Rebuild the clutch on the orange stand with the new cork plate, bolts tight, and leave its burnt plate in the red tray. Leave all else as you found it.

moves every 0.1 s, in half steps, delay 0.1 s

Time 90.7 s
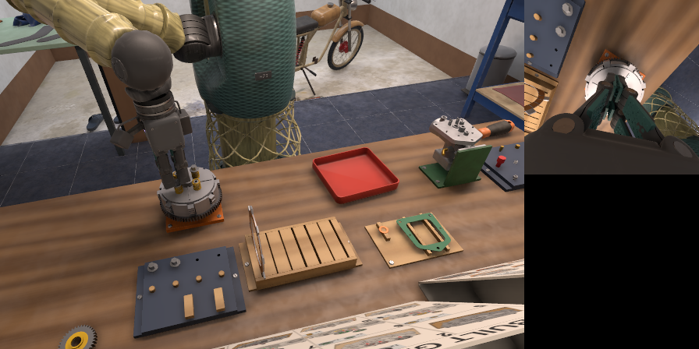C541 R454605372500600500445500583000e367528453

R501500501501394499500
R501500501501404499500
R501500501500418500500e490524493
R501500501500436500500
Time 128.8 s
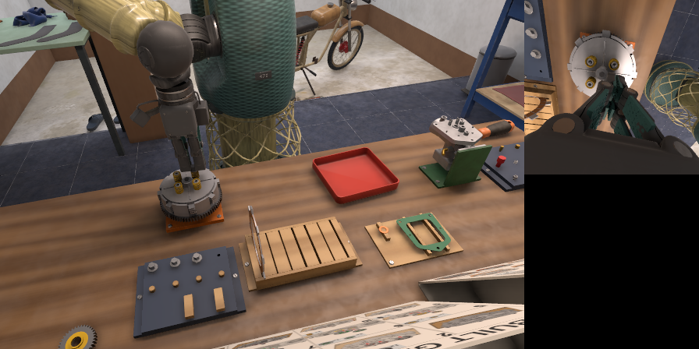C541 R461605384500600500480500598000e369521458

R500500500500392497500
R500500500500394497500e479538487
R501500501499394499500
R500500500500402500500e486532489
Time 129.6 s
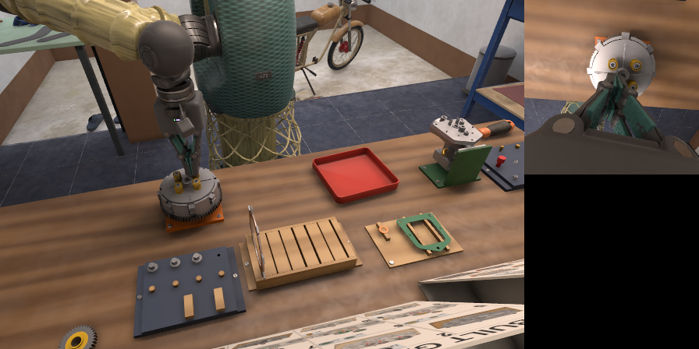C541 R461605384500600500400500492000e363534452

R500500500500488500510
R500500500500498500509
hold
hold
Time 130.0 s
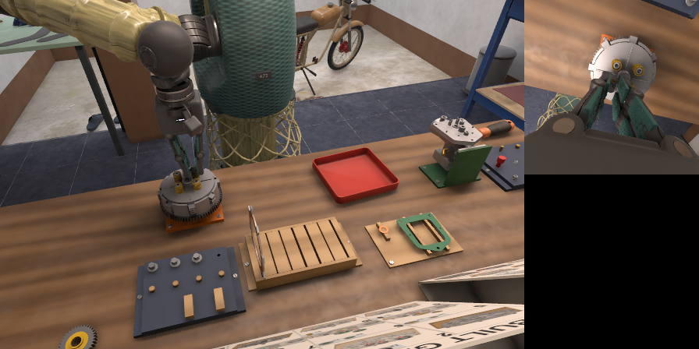C541 R461605384500600500402500479015e362535452

hold
R501492501500524500500e501496501
R501482501500556500500e506486506
R501484501500582500500e510474510
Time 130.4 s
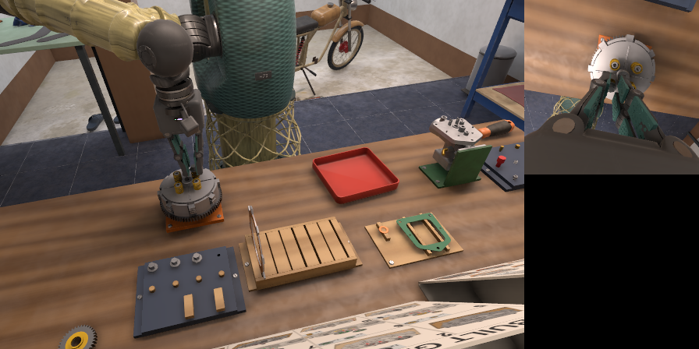C541 R461604384500600500400500492015e362535452

R503492500500598500500e511470511
R501498499500606500500e514468511
R501500501501606501500
R501498501501606501500e518462516
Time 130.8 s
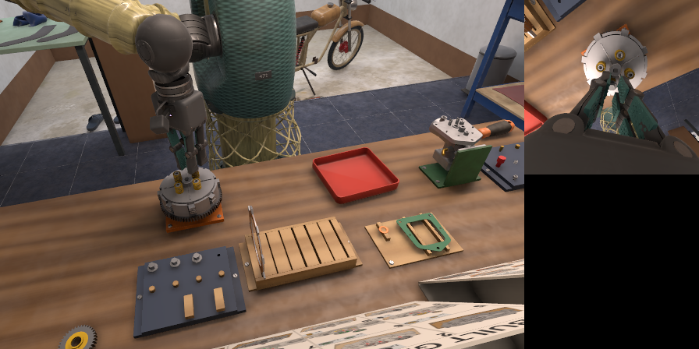C541 R461603383500600500421500561015e365529455

R501498501500606500500
R500498500500608500500e520462517
R500498500500610500500
R501500501501612501500e528458517
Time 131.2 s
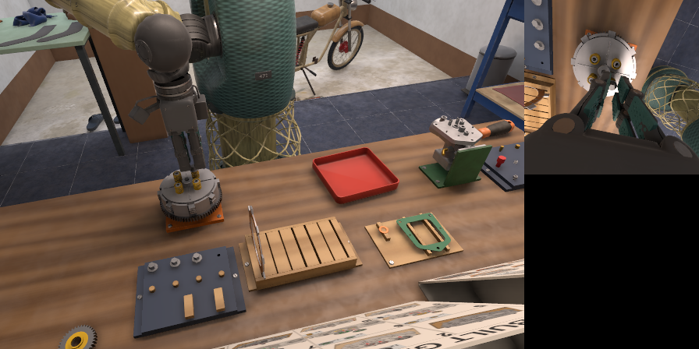C541 R461603384501600500490500599015e369520458

R501498501501610501500
R500498500500610503500e537452520
R500498500499612501500
R501498501500612500500e547450524
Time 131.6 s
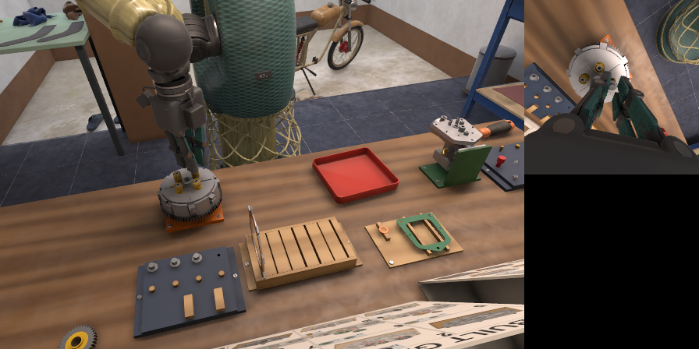C541 R461603384500600500567500574015e376510462

R501498501500612500500
R501498501501612501500e558450527
R501498501501612501500
R500498500500610500500e568450526
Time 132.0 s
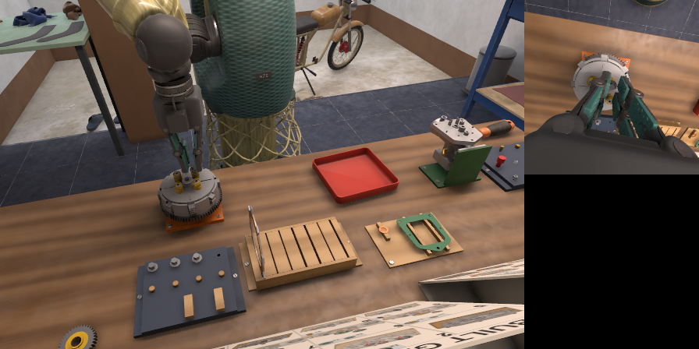C541 R461603384500600500600500498015e388499468

R500498500500612500500
R500500500500612500500e581456527
R503500500501610501500
R500498500501610501500e589464527
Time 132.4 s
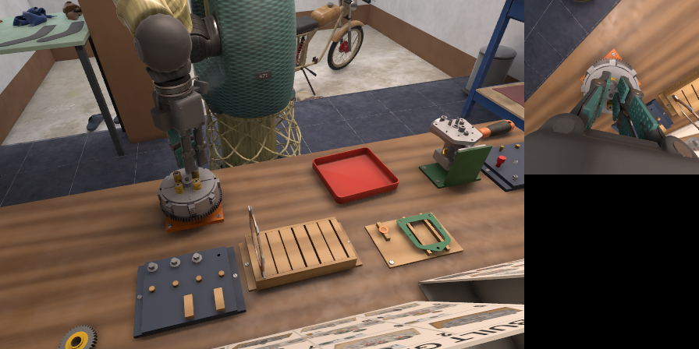C541 R461603384500600500565500424015e404489474

R500498500501612501500
R500502500499604501500e589474521
R501512501499592501500
R499514501500568500500
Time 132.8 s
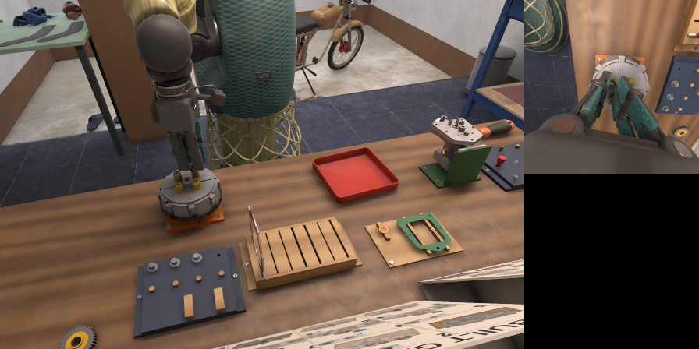C541 R461603384500600500491500400015e424482479

R500508500500534500500
R500502500500508500485
hold
hold
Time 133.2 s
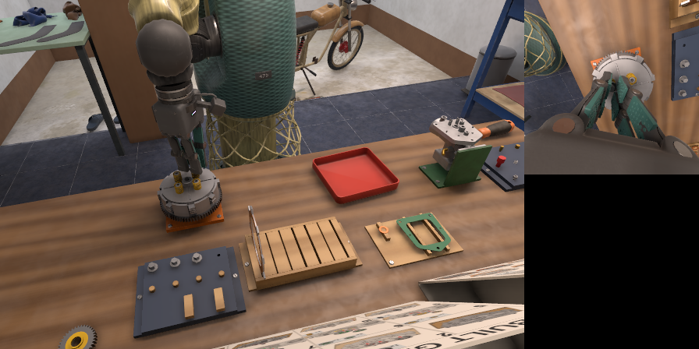C541 R461605384500600500468500405004e432480480

hold
hold
hold
R500500500500484500500
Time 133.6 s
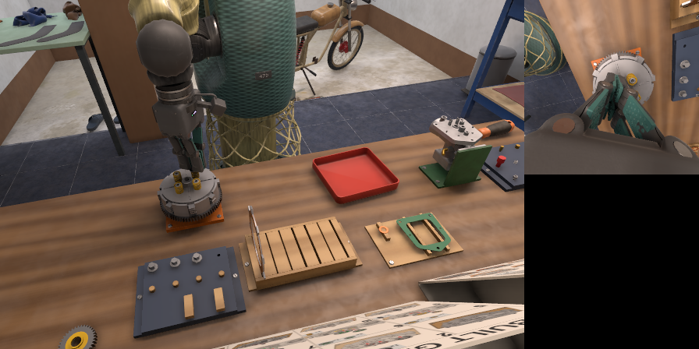C541 R461605384500600500469500405001e432481480

R500500500500464500500e465506493
R500500500500446500500
R500500500500428500500e431514484
R500500500500408500500
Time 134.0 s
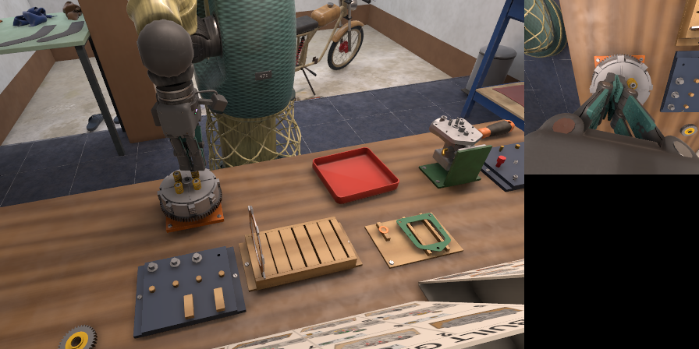C541 R461605384500600500500500400001e426482479

R500500500500392497500e402532476
R500500500500386497500e397540473
R500500500500386497500
R500500500501386499500e408548470
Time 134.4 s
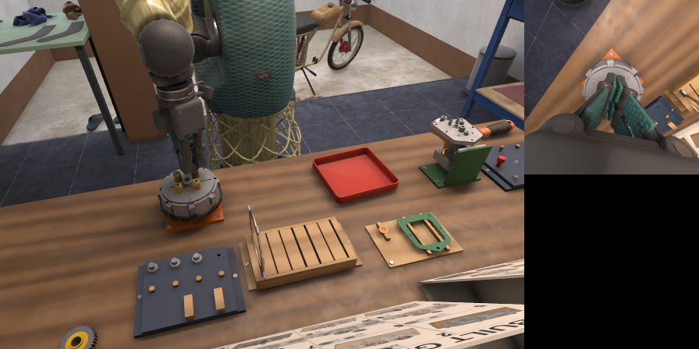C541 R461605384500600500572500430001e407488474

R501500501500384500500
R501500501500384497500e421556472
R501500501500386497500
R500500500500386500500e435558472
